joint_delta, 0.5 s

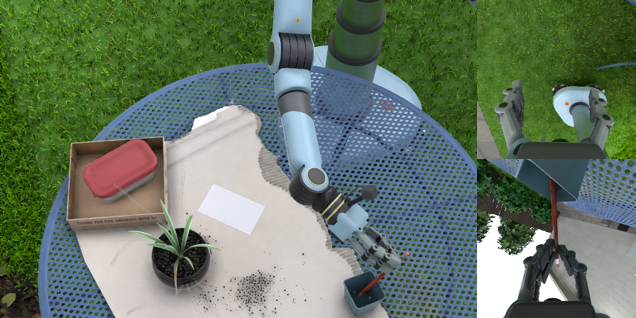R joints 49 20 42 84 -43 78, 788 -351 890, 86 44 -25, -50 75 -43, 7. L joints 25 0 86 0 -107 0, 501 241 713, 0 0 -100, 0 -100 0, 104. Torso joints 387. Camera 1200 -826 2207, -49 18 -85, 36 93 -1

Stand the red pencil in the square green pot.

R543497352596497346493
